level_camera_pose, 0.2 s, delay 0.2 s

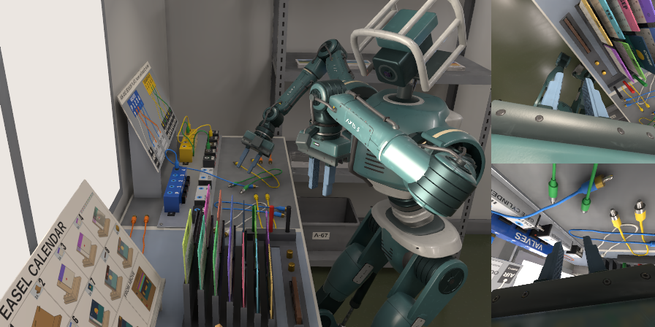R 8 713 1549, -48 75 -46, 87 35 -34, 32. L 174 486 962, 0 100 -1, -61 1 79, 32. Base. Camera 807, 1 41 91, 100 -2 0
R502678637452575454587535466032 L544621490500600499439501579032 B500500500

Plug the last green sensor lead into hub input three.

R502684636463573442586503449032
